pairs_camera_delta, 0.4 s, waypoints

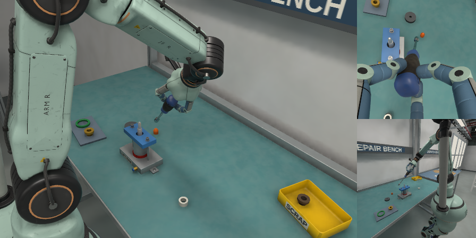R -17 -59 925, -32 30 90, 94 3 33, 21, tips 0 -24 146, 7 4 139, -20 13 145. Base. Camera 1591, 3 -83 -55

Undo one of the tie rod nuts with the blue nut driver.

position x=-22 y=-21 z=-12 rotation rx=-20.7 ry=+15.8 rz=+23.5 grip=-15 thumb thumb_x=+0 thumb_y=+21 thumb_z=-10 index index_x=-9 index_y=-3 index_z=-4 middle middle_x=+21 middle_y=-22 middle_z=-15
